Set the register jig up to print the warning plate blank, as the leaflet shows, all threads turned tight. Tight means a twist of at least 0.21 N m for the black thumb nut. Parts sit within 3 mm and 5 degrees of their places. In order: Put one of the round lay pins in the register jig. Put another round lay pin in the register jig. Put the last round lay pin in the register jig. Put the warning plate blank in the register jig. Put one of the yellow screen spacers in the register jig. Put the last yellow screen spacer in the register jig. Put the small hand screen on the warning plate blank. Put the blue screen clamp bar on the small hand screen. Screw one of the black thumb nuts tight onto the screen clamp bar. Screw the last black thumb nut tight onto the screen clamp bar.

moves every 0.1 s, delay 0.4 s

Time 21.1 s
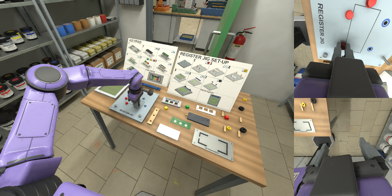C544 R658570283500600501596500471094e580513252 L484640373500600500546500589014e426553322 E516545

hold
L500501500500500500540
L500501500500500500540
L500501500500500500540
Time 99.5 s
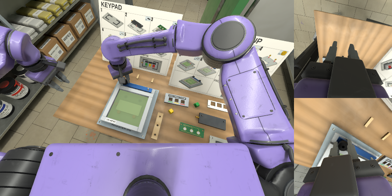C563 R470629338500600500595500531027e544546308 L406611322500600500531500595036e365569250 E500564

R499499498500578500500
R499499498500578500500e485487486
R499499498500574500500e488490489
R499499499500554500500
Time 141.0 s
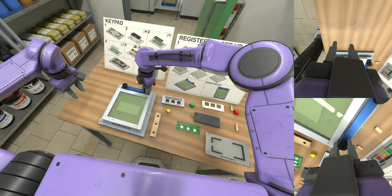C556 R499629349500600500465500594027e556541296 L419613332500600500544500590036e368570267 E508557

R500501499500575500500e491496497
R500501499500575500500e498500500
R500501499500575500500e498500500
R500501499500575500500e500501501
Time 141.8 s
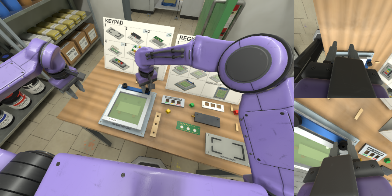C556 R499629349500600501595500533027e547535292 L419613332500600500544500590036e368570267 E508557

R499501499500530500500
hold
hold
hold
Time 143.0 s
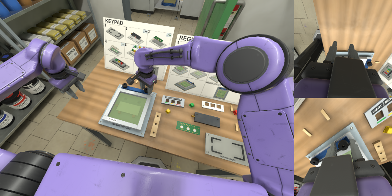C556 R499630349500600500574500433042e546535292 L419613332500600500544500590036e368570267 E508557

R500500500499439500500
R500499501500431500500
R501500501500428500500e522516511
R501500500500428500500
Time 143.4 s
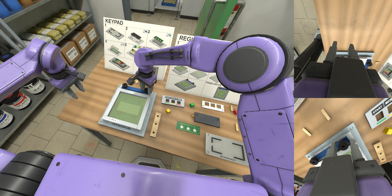C556 R499630349500600500577500437042e547535292 L419613332500600500544500590036e368570267 E508557

R501500500500427500500
R500500500500427500500e519519509
R500500500500427500500
R500500500500428500500
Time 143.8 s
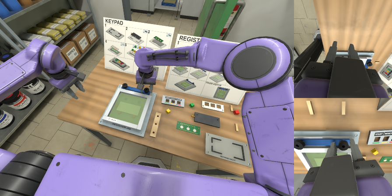C556 R499630349500600500600500499042e553539295 L419613332500600500544500590036e368570266 E508557

R500500501500428500500e516522507
R500500500500428500500
R500500500500427500500
R501500500500427500500e511522506
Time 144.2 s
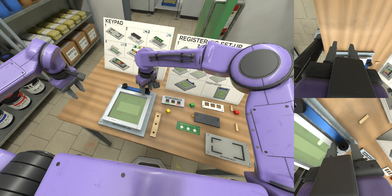C556 R499630349500600500571500570042e559545298 L419613332500600500544500590036e368570267 E508557

R501500500500427500500
R500500500500427500500e509524505
R500500500500428500500
R500500500500428500500e507522503
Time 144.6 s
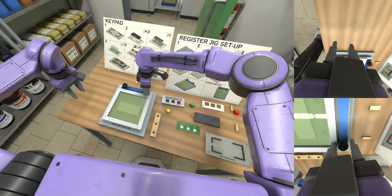C556 R499630349500600500501500600042e564551300 L419613332500600500544500590036e368570267 E508557

R501500500500428500500
R501500500500427500500e506522502
R501500500500427500500
R500500500500427500500e504521501
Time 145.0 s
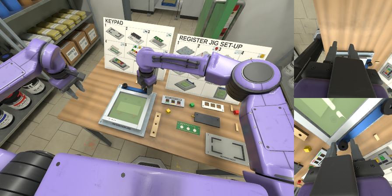C556 R499630349500600500430500571042e567558301 L419613332500600500544500590036e368570267 E508557

R500500500500427500500
R500500500500431500500e502521501
R500501500500449500500
hold
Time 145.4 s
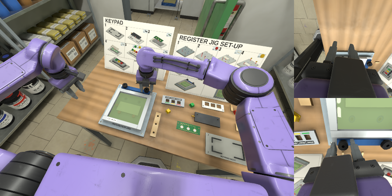C556 R499629349500600499400500501042e568564302 L419613332500600500544500590036e368570267 E508557

R501500500500488500500
hold
hold
R500500500
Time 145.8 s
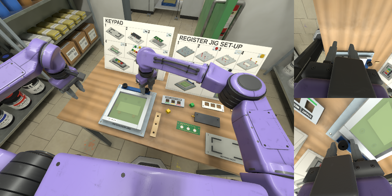C556 R499630349500600499425500434042e569570302 L419613332500600500544500590036e368570267 E508557

R500500500500500500460
R500500500500500500460
R500500500500500500473
hold
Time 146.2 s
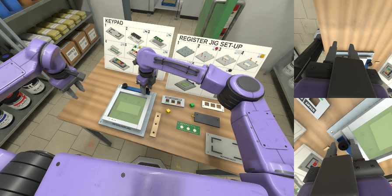C556 R499630349500600499433500426042e569571302 L419613332500600500544500590036e368570267 E508557

R500500500500504500500
R500500500500522500500
R500500500500544500500e499488500
R500500500500561500500
R500500500501570500500e499481499
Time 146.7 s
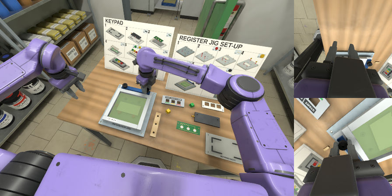C556 R499630349500600499433500426027e569571302 L419613332500600500544500590036e368570267 E508557

R500500500501573500500
R500500500500574500500e498481498
R500500500500574500500
R500500500500574500500e494480498
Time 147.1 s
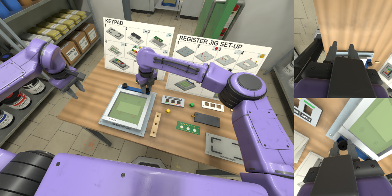C556 R499630349500600499412500453027e569569302 L419613332500600500544500590036e368570267 E508557

R500500500500574500500
R500500500500574500500e493480497
R499500500500574500500
R499500500500573500500
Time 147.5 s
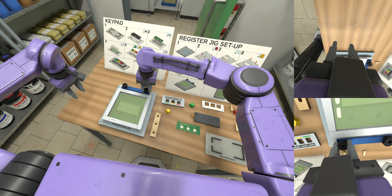C556 R499630349500600500404500530027e568562302 L419613332500600500544500590036e368570267 E508557

R499500500500573500500e489479495
R499500500500574500500
R499500500500574499500e487481494
R499500500500574499500
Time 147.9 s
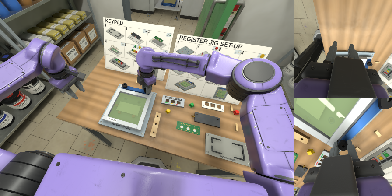C556 R499630349499600500454500589027e566555301 L419613332500600500544500590036e368570267 E508557

R499500500500574499500
R499500500500574500500e483481492
R499500500500574500500
R499500500500574500500
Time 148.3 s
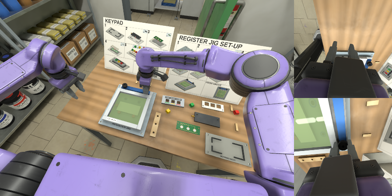C556 R499630349499600500531500595027e562549299 L419613332500600500544500590036e368570267 E508557

R499500500500574500500e479483490
R500500500500574499500
R500500500500574499500
R500500500500574499500e480488490
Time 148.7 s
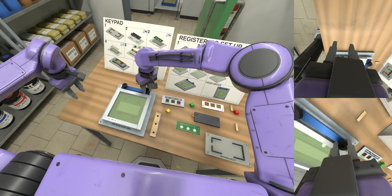C556 R499630349500600500590500544027e557542297 L419613332500600500544500590036e368570267 E508557

R500500500500574499500e486493493
R500500500500573500500e492497497
R500500499500573500500e491497496
R500500499500573500500
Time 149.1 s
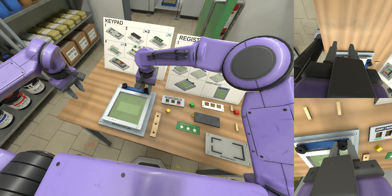C556 R499630349500600500594500466027e550537294 L419613332500600500544500590036e368570267 E508557

R500499499500574500500e485494493
R500499499500571500500e490496495
R500499499500552500500
R500499499500530500500
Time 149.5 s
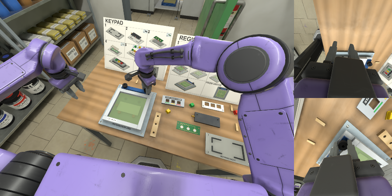C556 R499630349500600500542500409027e547535292 L419613332500600500544500590036e368570267 E508557

hold
hold
hold
hold
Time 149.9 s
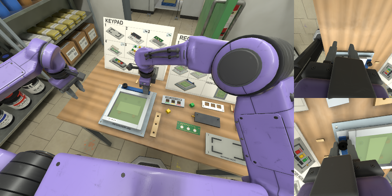C556 R500630349500600500469500405027e543533290 L419613332500600500544500590036e368570266 E508557

R500499499500500500515
hold
hold
R500500500
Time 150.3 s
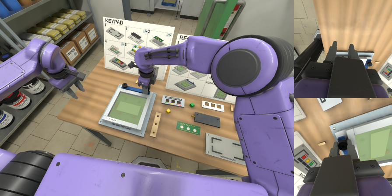C556 R499630349500600500459500409027e543533290 L419613332500600500544500590036e368570266 E508557

R500500500499496500500
R500500500499477500500
R500500500500455500500e516507509
R501500500500437500500
R501500500500428500500
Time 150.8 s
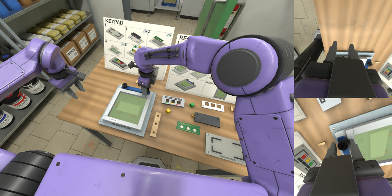C556 R499629349500600500459500409042e543533290 L419613332500600500544500590036e368570267 E508557

R501500501500425500500e524514513
R500500501500424500500
R500500500500424500500
R500500500500424500500e522518511
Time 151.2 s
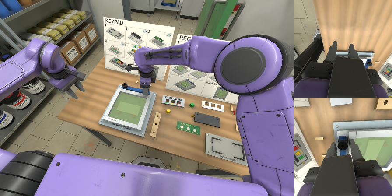C556 R499629349500600500494500400042e546535292 L419613332500600500544500590036e368570267 E508557

R501500500500424500500
R501500501500424500500
R501500501500424500500e518522509
R500500500500424500500
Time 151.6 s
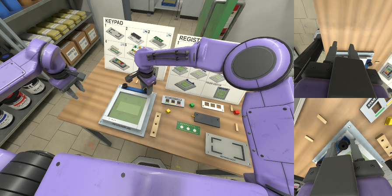C556 R499630349501600500568500427042e553539295 L419613332500600500544500590036e368570267 E508557

R500500500500424500500e516524508
R500500500500424500500
R500500500500424500500e513524507
R500500500500424500500
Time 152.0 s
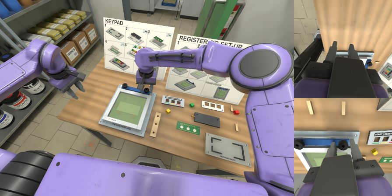C556 R499630349500600500600500500042e559545298 L419613332500600500544500590036e368570267 E508557

R500500500500424500500e511524505
R500500500500424500500
R500500500500424500500e507524504
R500500500500424500500
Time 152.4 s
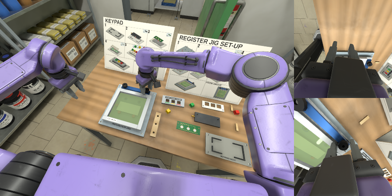C556 R499629349500600500568500573042e564552300 L419613332500600500544500590036e368570267 E508557

R501500500500424500500e505523503
R501500500500424500500
R500500500500423500500e504522501
R500500500501423500500
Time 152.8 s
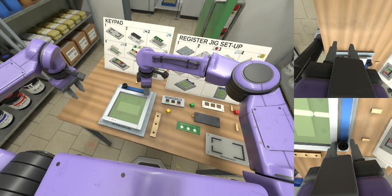C556 R499630349499600500492500600042e567559302 L419613332500600500544500590036e368570267 E508557

R500500500501423500500e503522501
R500500500500424500500
R500500500500424500500e500522500
R501501500500428500500
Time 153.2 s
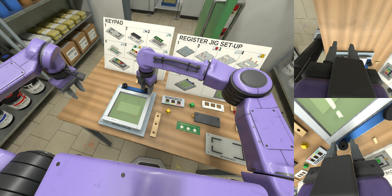C556 R499629349499600499422500562042e569565302 L419613332500600500544500590036e368570267 E508557

R500501500500447500500
R500500500500469500500
hold
hold
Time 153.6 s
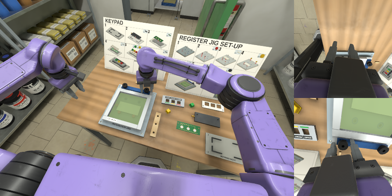C556 R499629349500600500401500485042e569572302 L419613332500600500544500590036e368570267 E508557

hold
hold
R501500500500500500460
R501500500500500500460
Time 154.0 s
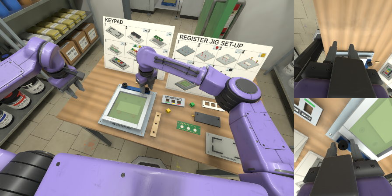C556 R499629349500600499418500442042e569574302 L419612332500600500544500590036e368570267 E508557

R501500500500500500463
hold
R500500500500504500500
R500500500500522500500
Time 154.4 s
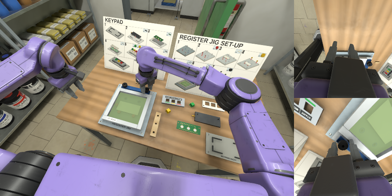C556 R499629349500600499419500442029e569574302 L419612332500600500544500590036e368570267 E508557

R500500500500544500500e500488501
R500500500500562500500
R500500500500571500500e499481500
R500500500500574500500
R500500500500575500500e499482499
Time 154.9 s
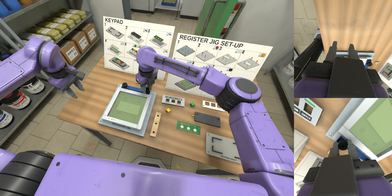C556 R499629349500600499416500445028e569574302 L419612332500600500544500590036e368570267 E508557

R500500500500575500500
R500500500500575500500e496481499
R500500500500575500500
R499500500500575500500e495479497
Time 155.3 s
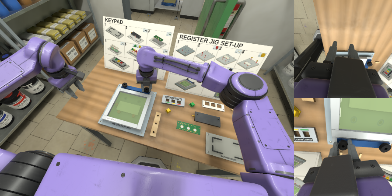C556 R499628349499600499401500512028e569568302 L419611332500600500544500590036e368570267 E508557

R499500500500575500500
R499500500500575500500e491479497
R499500500500575500500
R499500500500575500500e491479495
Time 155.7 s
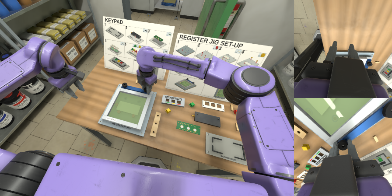C556 R499629349499600500440500580028e568562302 L419612332500600500544500590036e368570267 E508557

R499500500500575500500
R499500500500575500500e487479494
R499500500500575500500
R499500500500575500500e485480493
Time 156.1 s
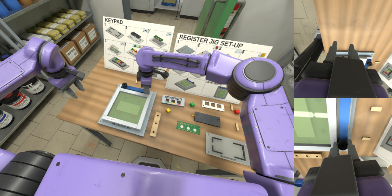C556 R499629349500600500516500599028e566555301 L419612332500600500544500590036e368570267 E508557

R499500500500575500500
R499500500500575500500e483482492
R500500500500575500500
R500500500500575500500
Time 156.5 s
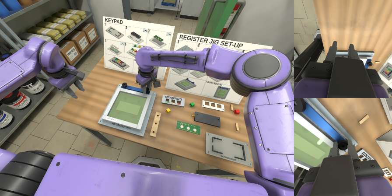C556 R499629349500600500583500556028e562548299 L419612332500600500544500590036e368570267 E508557

R500500500500575500500e479483490
R500500500500575499500
R500500500500575499500e478487490
R500500500500575499500
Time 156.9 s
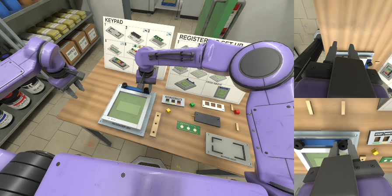C556 R499629349500600500598500479028e557542297 L419612332500600500544500590036e368570267 E508557

R500500500500575499500
R500500499500571499500
R500500499500552499500e483494492
R500500499500531500500
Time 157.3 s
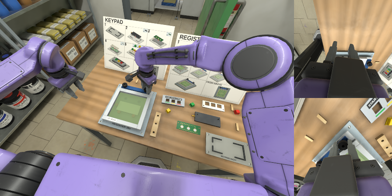C556 R499629349500600500553500415028e550537293 L419612332500600500544500590036e368570267 E508557

hold
R500500499500504500500
hold
hold
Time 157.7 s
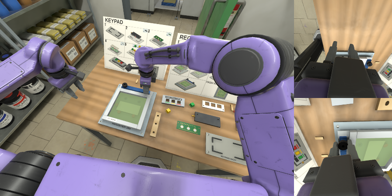C556 R499629349500600500480500402028e543533290 L419612332500600500544500590036e368570267 E508557

R500500499500499500514
hold
hold
hold
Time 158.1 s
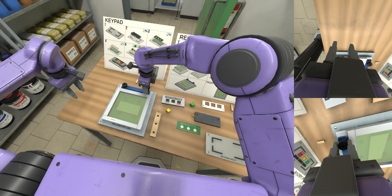C556 R499629349500600500468500405028e542533289 L419612332500600500544500590036e368570267 E508557

R500500500500496500500
R500500500500477500500
R500500500500455500500
R500500500500437500500e520510511
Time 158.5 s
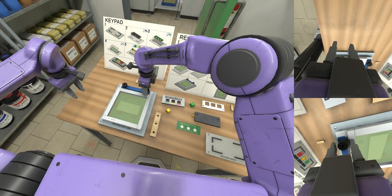C556 R499629349500600500469500405042e542533290 L419612332500600500544500590036e368570267 E508557

R501500501500428500500
R501500501500425500500
R501500501500424500500e524515512
R500499500500424500500
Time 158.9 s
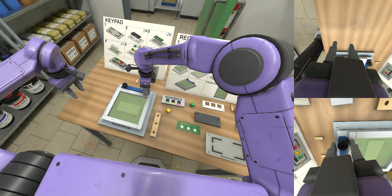C556 R499629349500600500495500400042e544534290 L419612332500600500544500590036e368570267 E508557

R500500500500424500500
R501500500500424500500e521519511
R501500500500424500500
R501500500500424500500e520522510
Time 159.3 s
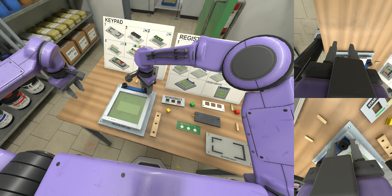C556 R499629349500600500568500427042e551537294 L419612332500600500544500590036e368570267 E508557

R500500501500424500500
R500500501500424500500e516523508
R500500501500424500500
R500500500500424500500e514524507
